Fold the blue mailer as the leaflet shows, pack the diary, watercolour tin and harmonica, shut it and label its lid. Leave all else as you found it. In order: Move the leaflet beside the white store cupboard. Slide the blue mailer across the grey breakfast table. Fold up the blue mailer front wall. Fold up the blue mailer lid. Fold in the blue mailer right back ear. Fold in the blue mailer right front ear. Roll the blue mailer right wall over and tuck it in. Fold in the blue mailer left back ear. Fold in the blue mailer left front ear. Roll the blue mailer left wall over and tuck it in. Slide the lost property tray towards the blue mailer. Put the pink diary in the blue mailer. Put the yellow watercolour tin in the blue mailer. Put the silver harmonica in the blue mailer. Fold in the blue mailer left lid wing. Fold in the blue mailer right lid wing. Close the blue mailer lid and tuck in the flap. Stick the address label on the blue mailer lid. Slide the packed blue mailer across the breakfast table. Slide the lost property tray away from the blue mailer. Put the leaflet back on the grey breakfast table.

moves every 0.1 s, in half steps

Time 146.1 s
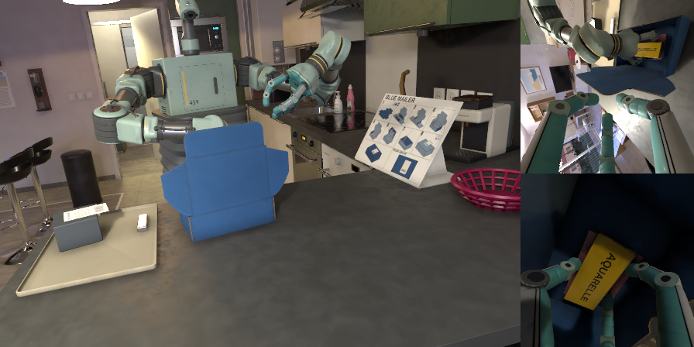C517 R461600501500600500460500592067t500449647i531520646m468519646e391529499 L503528495426558466526571565029t500523647i520489646m481489646e543526578

Rt500491500i517508500m486507501
Rt500495500i514507501
Rt500500499
Rt500505500i503501500
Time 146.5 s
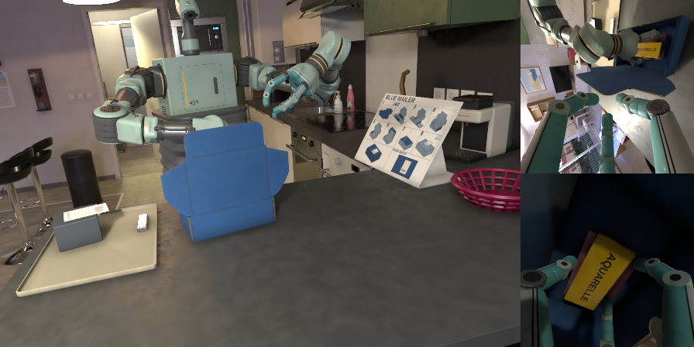C517 R461600501500600500460500592090t500444646i544527647m456525647e391529499 L503528495426558466526571565029t500523647i520489646m481489646e543526578

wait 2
Rt500501500i501500500
hold
R500496502
R500494502
R500490502
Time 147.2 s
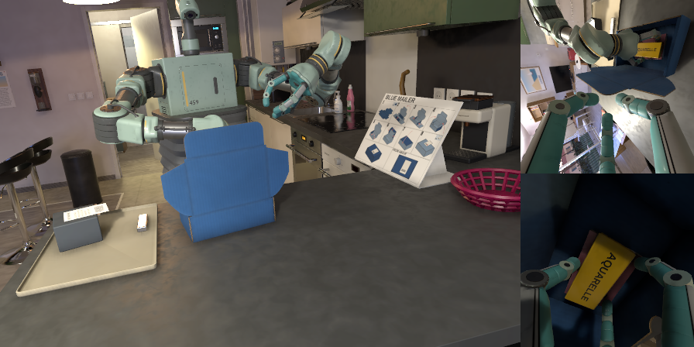C517 R461600501500600500460500592088t500448647i545526647m455526647e391529499 L503528495426558466526571565029t500523647i520489646m481489646e543526578

R498482502
R498468502
R496434503
R492406500
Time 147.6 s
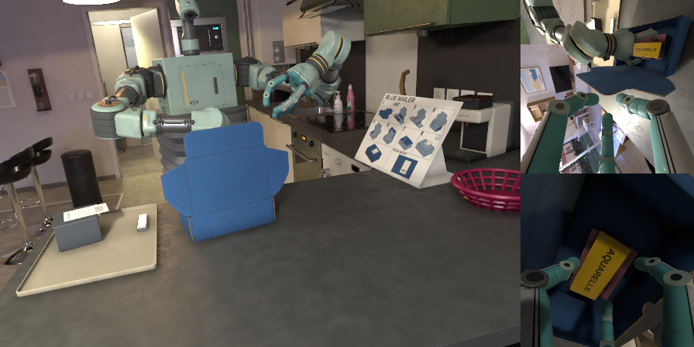C517 R461593501500600500460500592088t500448647i545526647m455526647e391526498 L503528495426558466526571565029t500523647i520489646m481489646e543526578

R469404488500508500500
R442426475500520500500
R422452467500540500500
R415468465500558500500
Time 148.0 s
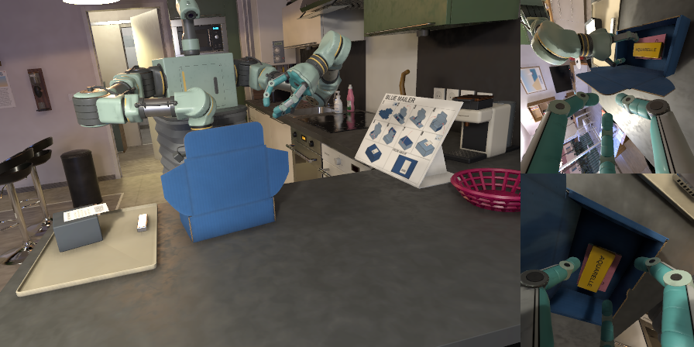C517 R451580496500600500474500597088t500448647i545526647m455526647e382517496 L503528496426558466526571565029t500523647i520489646m481489646e543526578

R413480467500570500500
R413486467500576500500
R413490467500576502500
R414492469500576502500
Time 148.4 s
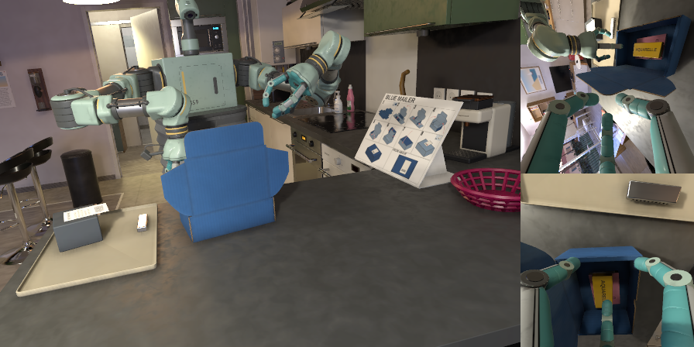C517 R435578490500600500521500598088t500448647i545526647m455526647e367517498 L503528495426558466526571565029t500523647i520489646m481489646e543526578

R415492473500574500500
R416494479500576500500
R418494499500576500500
R419496521500576502500
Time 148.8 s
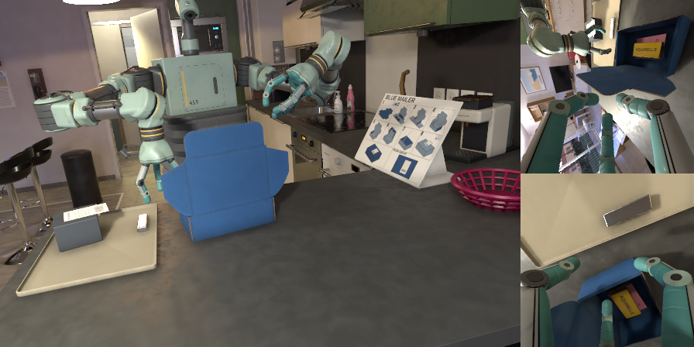C517 R420577487500600500563500577088t500448647i545526647m455526647e353519502 L503528495426558466526571565029t500523647i520489646m481489646e543526578

R420496539500574502500
R422498547500574500500
R422502549500574500500
R426512548500570500500
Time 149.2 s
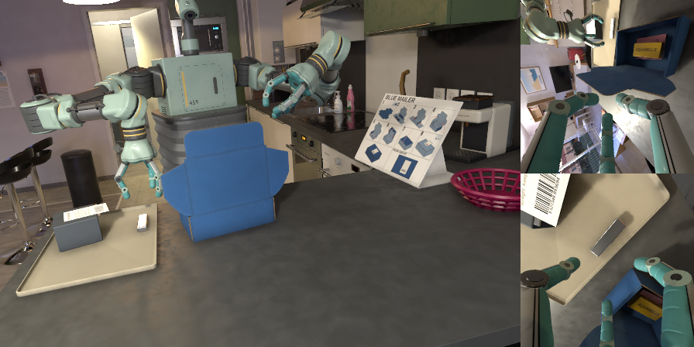C517 R406578495500600500591500541088t500448647i545526647m455526647e339520509 L503528495426558466526571565029t500523647i520489646m481489646e543525578

R441546539500548502500
R459576529500524500500
R477568517
R491536508500502500500
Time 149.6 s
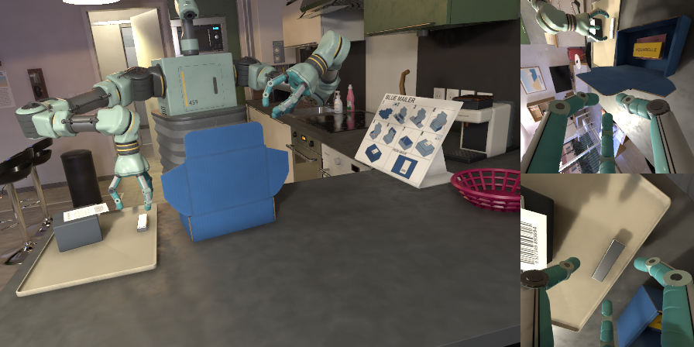C517 R399589499500600500597500526088t500448647i545526647m455526647e330524515 L503528495426558466526571565029t500523647i520489646m481489646e543525578

hold
hold
R501496504
hold
hold
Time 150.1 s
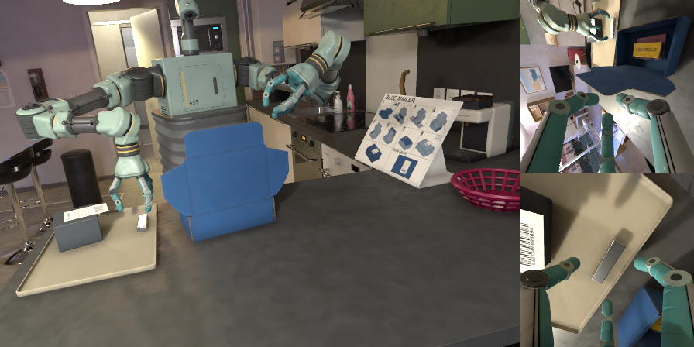C517 R399589499500600500597500526088t500448647i545526647m455526647e330525515 L503528495426558466526571565029t500523647i520489646m481489646e543525578

L501498504
L503498505
hold
hold
hold
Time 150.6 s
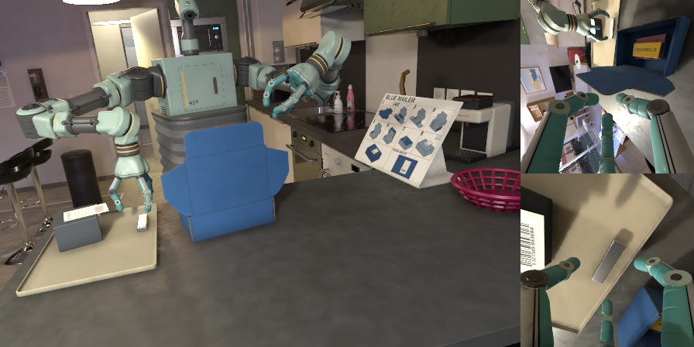C517 R399589499500600500597500526088t500448647i545526647m455526647e330525515 L503528496426558466526571565029t500523647i520489646m481489646e543525578

hold
R501530506500496500500t500508500i493496500m507496500
R500560510500494500500t500512500i490494500m510495500
R500568510t500501500i498499500m502499500
R499550506t500506499i492495499m508495499
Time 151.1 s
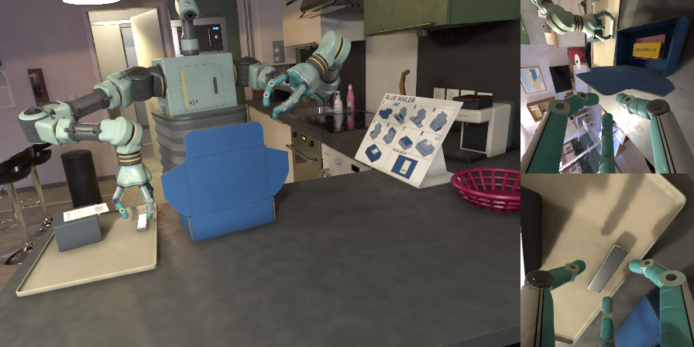C517 R399598500500600500596500528072t500456647i539522647m462522647e331528516 L503528496426558466526571565029t500523647i520489646m481489646e543525578

R501532504t500502500i498499500m501499500
R501522504t500508499i492495499m508495499
R501512504t500502500i499500500m501500500
Rt500505499i493496499m507496499
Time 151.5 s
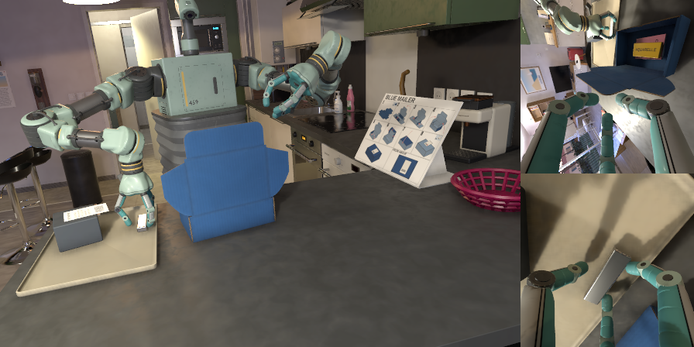C517 R399603500500600500596500528061t500461646i533519646m467519646e331531516 L503528496426558466526571565029t500523647i520489646m481489646e543525578

Rt500499500i502501500m498501500
hold
Rm497502501
Rt500503501i496498501m503498501
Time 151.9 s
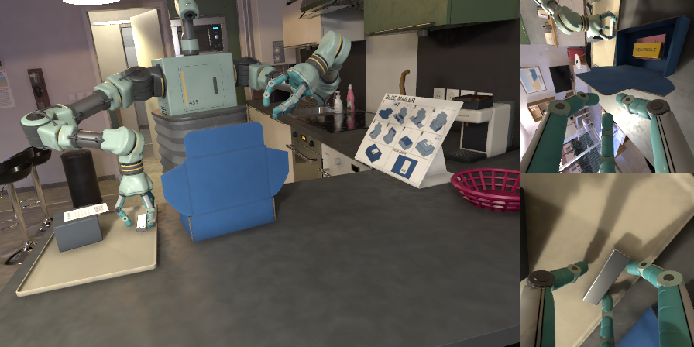C517 R399603500500600500596500528064t500460646i535520646m466520646e331531516 L503528495426558466526571565029t500523647i520489646m481489646e543525578

Ri496498500
Rt500505500i496498500m504498500
Rt500506500i495497500m505497500
Rt500506500m505497500
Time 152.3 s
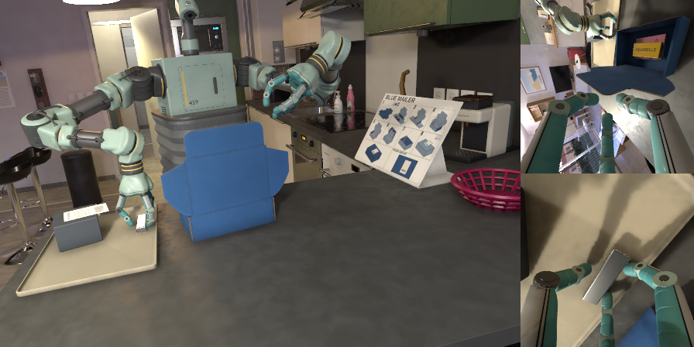C517 R399603500500600500596500528051t500467647i529517647m471517647e331531516 L503528496426558466526571565029t500523647i520489646m481489646e543525578

Rt500505500i496497500m505497500
Rt500505500i495497500m505497500
Rt500505500i495497500m505497500
Rt500505500i495497500m505497500
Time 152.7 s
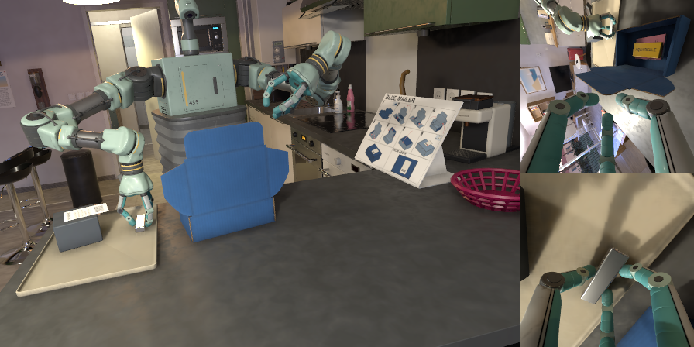C517 R399603500500600500596500528039t500472647i524514647m476514647e331531516 L503528495426558466526571565029t500523647i520489646m481489646e543525578

Rt500500499i495497500m501499500
Rt500500499i495497499
Ri495496499
Rt500504499i497497498m505497498
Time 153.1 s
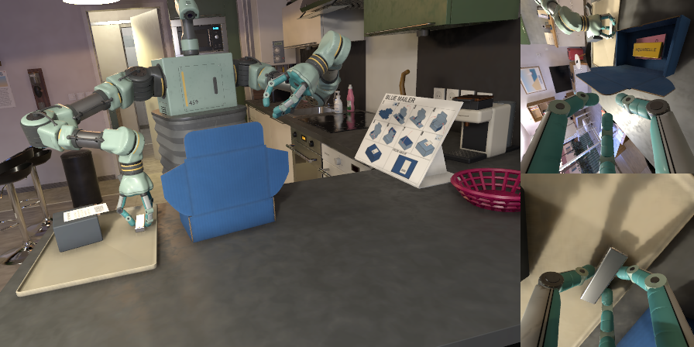C517 R399603500500600500596500528037t500471647i520512647m477513647e331531516 L503528495426558466526571565029t500523647i520489646m481489646e543525578

Rt500510497i492494496m511493495
Rt500515495i487491493m516490493
Rt500515495i486490493
Rt500516494i490490494m508491495
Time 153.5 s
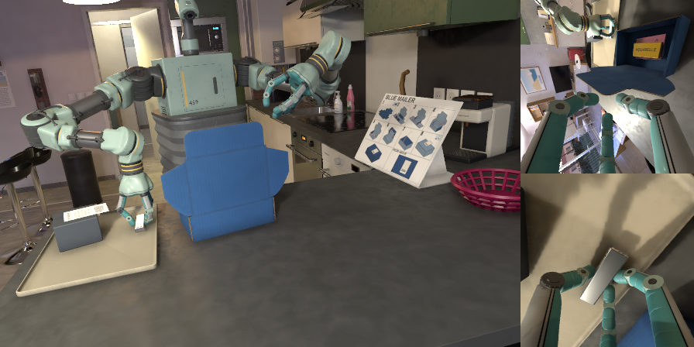C517 R399603500500600500596500528025t500473647i513511644m487511644e331531516 L503528495426558466526571565029t500523647i520489646m481489646e543525578

Rt500514494i491491494m509491494
Rm508491495
Ri492491495
hold
hold
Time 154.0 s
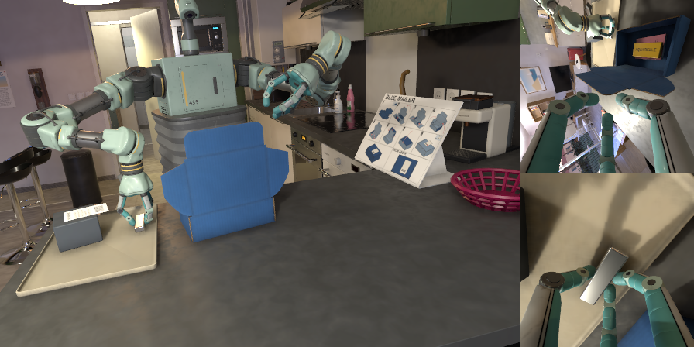C517 R399603500500600500596500528023t500472646i510511643m489511643e331531516 L503528495426558466526571565029t500523647i520489646m481489646e543525578

R502466502
R504434501500498500500
R509402496500484500500e507452482
R515392495500468500500e512450479
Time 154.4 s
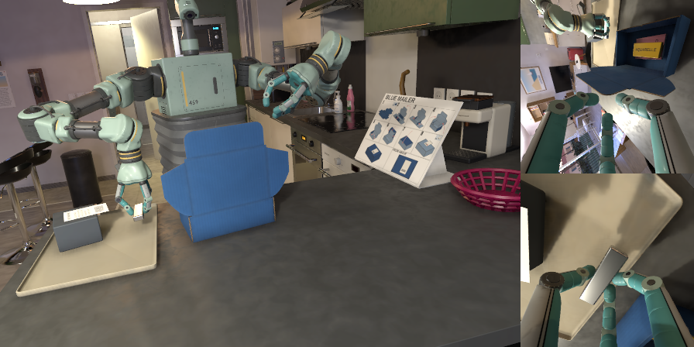C517 R400592500500600500594500533023t500472646i510511643m489511643e331527515 L503528495426558466526571565029t500523647i520489646m481489646e543525578

R524398489500448500500e523450473
R533414483500434500500e535462470
R551444471500426502500
R569466459500424500500
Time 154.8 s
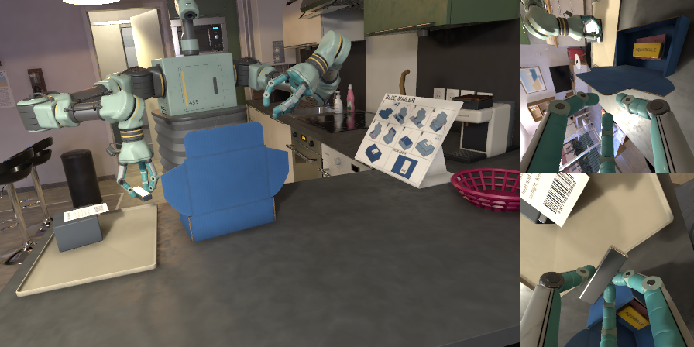C517 R406578495500600500574500567023t500472646i510511643m489511643e336519510 L503528496426558466526571565029t500523647i520489646m481489646e543525578

R582486452500422500500
R588494451500422500500
R589498467498422500500
R591500487498424500500
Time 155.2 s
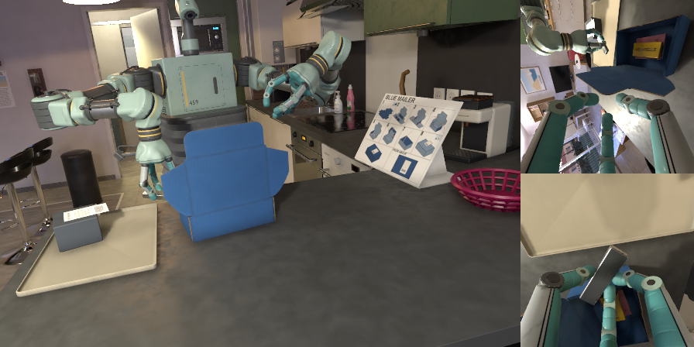C517 R422577487500600500534500594023t500472646i510511643m489511643e351517503 L503528495426558466526571565029t500523647i520489646m481489646e543525578

R595500513498424498500
R596500531498424498500
R596502541500422500500
R597504543500426500500
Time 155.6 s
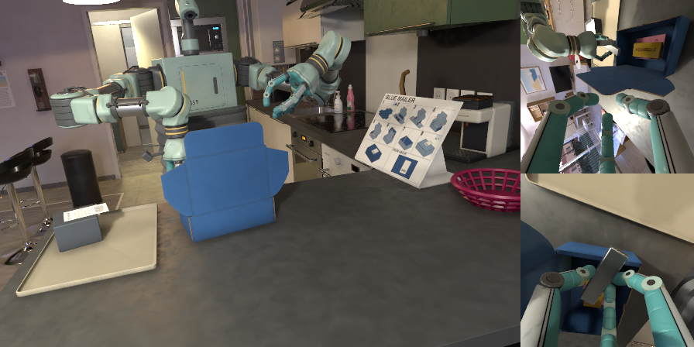C517 R439578492500600500487500599023t500472646i510511643m489511643e367516498 L503528496426558466526571565029t500523647i520489646m481489646e543526579

R599508545500436500500
R600514549500452498500
R593528542500472498500
R578544533
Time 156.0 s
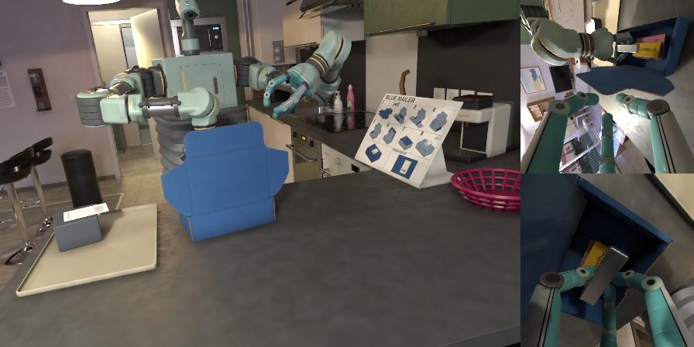C517 R457582499500600500460500592023t500472646i510511643m489511643e384517496 L504528496426558466526571565029t500523647i520489646m481489646e543526579

R548564516
R524574505
R504564501
R498544500t500515495i495490496
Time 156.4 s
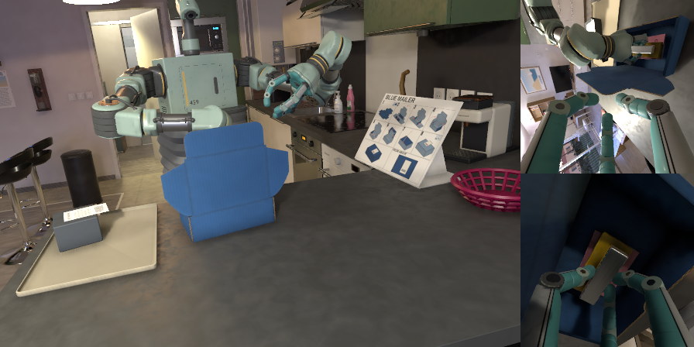C517 R462594500500600500460500592023t500472646i510511643m489511643e391525498 L504528496426558466526571565029t500523647i520489646m481489646e543526579

R498520500
hold
R498498502i494492496m506492496
hold
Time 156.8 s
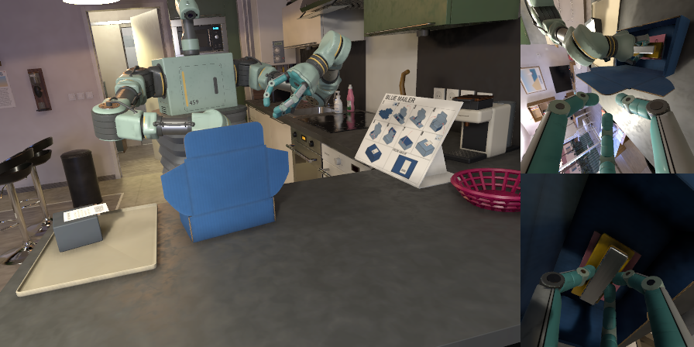C517 R461596500500600500460500592023t500472647i510511643m489511643e391527498 L503528496426558466526571565029t500523647i520489646m481489646e543526579

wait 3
L496496503
hold
L496496501
hold
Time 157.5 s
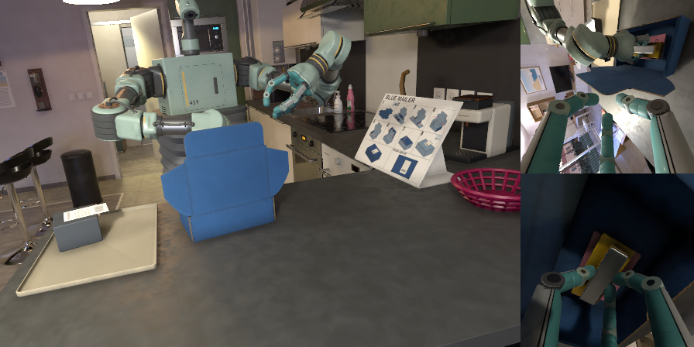C517 R461596500500600500460500592022t500472647i510511643m490511643e391527498 L503528495426558466526571565029t500523647i520489646m481489646e543525578

L496498503
hold
hold
Rt500508497i497495498m503496498
Rt500501500i499500500m501500500
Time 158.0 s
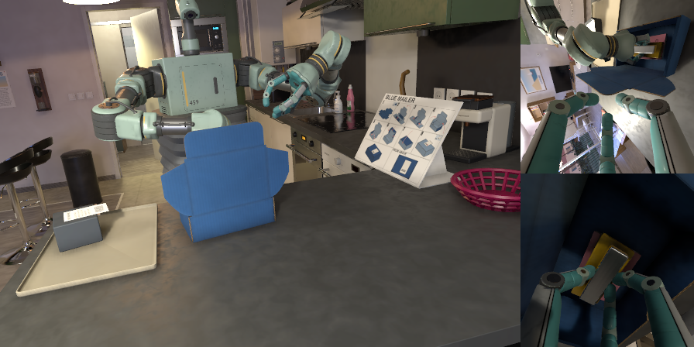C517 R461596500500600500460500592023t500472647i510511643m490511643e391527498 L503528495426558466526571565029t500523647i520489646m481489646e543526578

Rt500498500i501501500m499501500
Rt500497500i503501500m497501500
Rt500497500i504501500m496501500
Rt500493500i513505502m488505502
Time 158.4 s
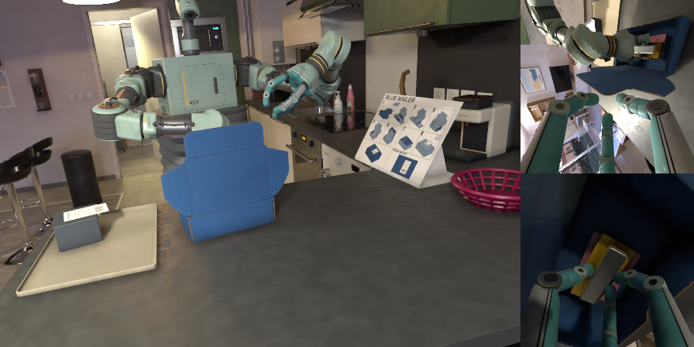C517 R461596500500600500460500592030t500468647i513513643m487513643e391527498 L503528495426558466526571565029t500523647i520489646m481489646e543526578

Rt500493500i515505503m485505503
Rt500497499i514504502m486504502
Ri509502501m491502501
Rt500502500i505501501m495501501
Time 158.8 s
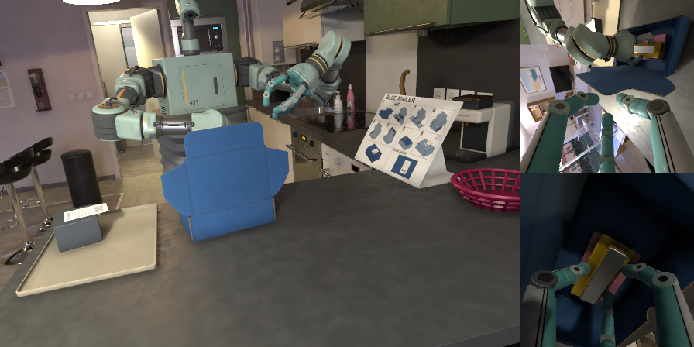C517 R461596500500600500460500592052t500464646i528518646m472518646e391527498 L503528495426558466526571565029t500523647i520489646m481489646e543526578

Ri503500501
hold
Ri501500500m499500500
hold
R500496502
R500492502
R498486502
